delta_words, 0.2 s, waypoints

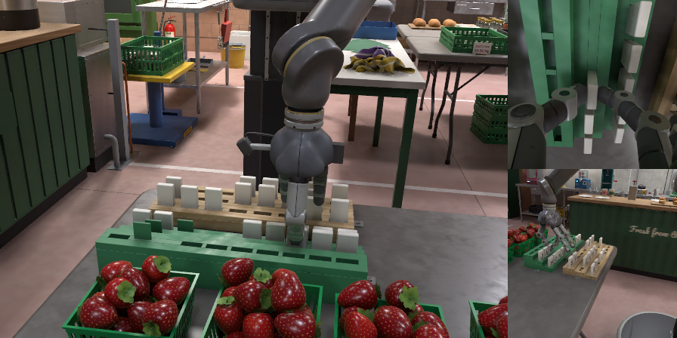R 80 410 737, -1 100 -2, 17 2 99, 8, tips 0 -17 176, 30 111 167, 0 14 178, -30 111 167. Base. Camera 500, 1 38 92, 100 -2 0

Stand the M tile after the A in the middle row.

R right 0 close 2i500499500r500500500 B500500500
